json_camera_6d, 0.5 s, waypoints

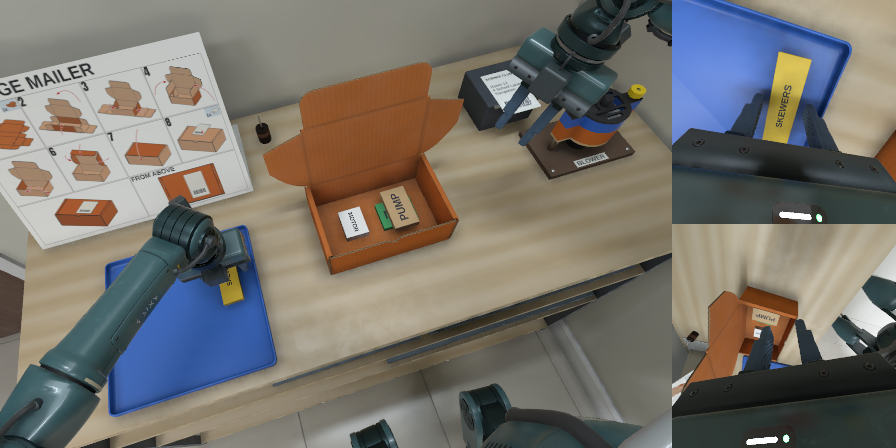R 261 -139 571, -20 52 83, 72 65 -23, 30. L -198 83 712, 1 35 94, 94 -31 11, 53. Base. Camera 678, -5 -47 -88
{"right": {"position": [0.261, -0.139, 0.571], "rotation": [0.660, -0.554, 0.507, 0.724, 0.648, -0.234], "gripper": 0.030}, "left": {"position": [-0.198, 0.083, 0.712], "rotation": [-0.328, -0.883, 0.336, 0.945, -0.308, 0.111], "gripper": 0.053}, "base": [0.000, 0.000, 0.000]}

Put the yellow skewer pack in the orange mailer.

{"right": {"position": [0.261, -0.139, 0.571], "rotation": [0.660, -0.554, 0.508, 0.724, 0.648, -0.234], "gripper": 0.030}, "left": {"position": [-0.198, 0.083, 0.711], "rotation": [-0.327, -0.883, 0.335, 0.945, -0.308, 0.111], "gripper": 0.046}, "base": [0.000, 0.000, 0.000]}
